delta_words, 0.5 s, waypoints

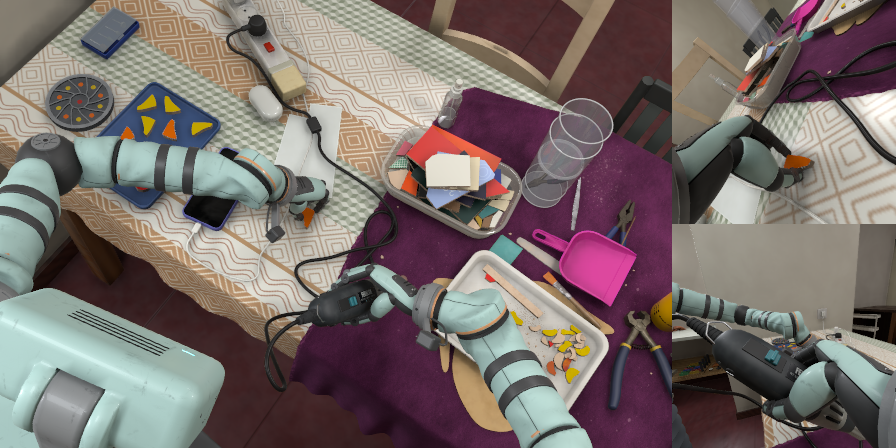R 72 995 359, -79 58 -21, -37 -18 91, 25, tips 11 16 104, 17 57 107, 2 50 105. L 27 1144 578, 0 100 0, -87 0 -49, 9, tips 13 -24 105, 13 -56 106, 6 -37 57. Base. Camera 1155, 6 90 44, 100 -7 0

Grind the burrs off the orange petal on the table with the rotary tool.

R up 1 tipaway 0 close 15t503513498i500490498m501498499 L right 1 up 2 near 2 cw 12 close 9t500496499i501505499m500500500 B500500500
